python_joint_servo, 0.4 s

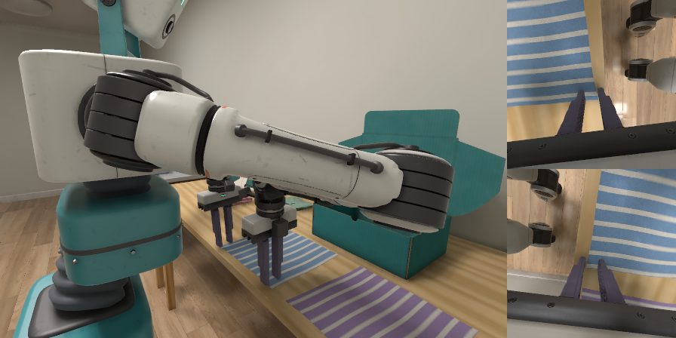R joints 73 36 -96 123 -113 82 -5, 339 -101 25, 5 3 -100, 100 6 5, 26. L joints 72 42 -96 128 -115 82 4, 323 126 26, 6 -4 -100, -99 -9 -5, 26. Torso joints 374. Base. Camera 3 -558 405, 52 83 -20, 85 -53 0
right.servo_j([1.281, 0.628, -1.682, 2.145, -1.969, 1.432, -0.081])
right.gripper.move(0.026)
left.servo_j([1.251, 0.726, -1.675, 2.239, -2.012, 1.438, 0.073])
left.gripper.move(0.026)
torso.move(0.374)
base.move(0.000, 0.000, 0.000)

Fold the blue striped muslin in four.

right.servo_j([1.275, 0.627, -1.686, 2.142, -1.978, 1.427, -0.082])
left.servo_j([1.245, 0.727, -1.679, 2.236, -2.020, 1.432, 0.071])
